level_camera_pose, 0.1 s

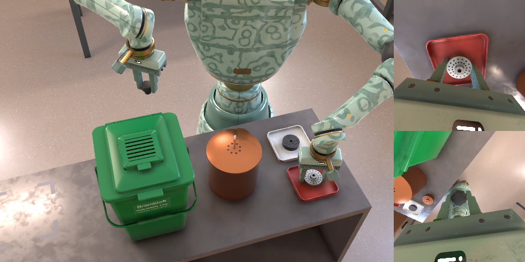R -153 857 866, 1 100 0, -93 1 37, 32. L 320 1111 729, -1 100 -1, -100 -1 7, 52. Base. Camera 1131, -2 77 64, 100 2 0
R462714467501600500407501537032 L580778432499600499400499507052 B500500500

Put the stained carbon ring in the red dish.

R462714467501600500407501537022 L580778432499600499400499507072
